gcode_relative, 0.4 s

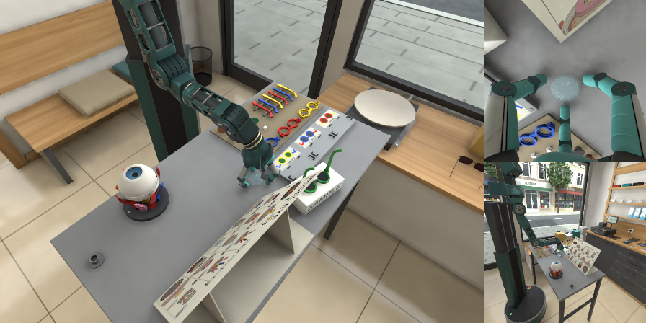R 369 333 17, 0 0 -100, -39 -92 0, 66, tips 0 -42 153, 36 21 153, -35 20 153. Base. Camera 941 240 759, -65 5 -75, 7 100 1

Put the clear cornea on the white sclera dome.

G91 G1 X0.0 Y0.0 Z-0.9 A0.0 B0.0 C0.0 S55.5
M100 (thumb) 0.0 5.2 0.0
M100 (index) -4.0 -3.6 -0.1
M100 (middle) 5.0 -3.6 -0.1
